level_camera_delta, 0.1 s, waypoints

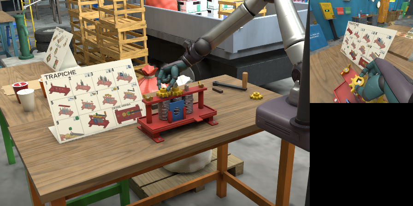R 16 517 1454, -32 79 -52, -85 0 53, 12, tips 16 29 124, 16 67 125, 7 45 63, -10 43 56, -22 42 51. Base. Camera 707, -2 37 93, 100 5 0

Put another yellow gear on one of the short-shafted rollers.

R500510501500499500488t505537483i506464482m500500500r500500500l501500500 B500500500
